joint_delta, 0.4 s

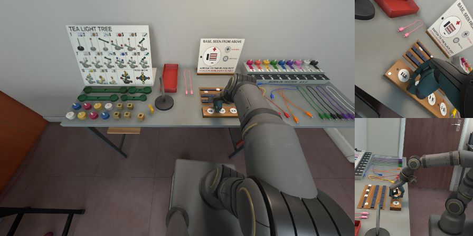R joints 22 -22 18 127 13 48 -12, 374 17 36, -19 0 -98, 98 4 -19, 0, tips 15 32 90, 16 44 92, 6 38 53. Torso joints 240. Base. Camera 10 165 478, 56 5 -83, 9 -100 0

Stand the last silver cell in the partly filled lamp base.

R494500514514501484513500t501503498i501496498m500500500 B500500500
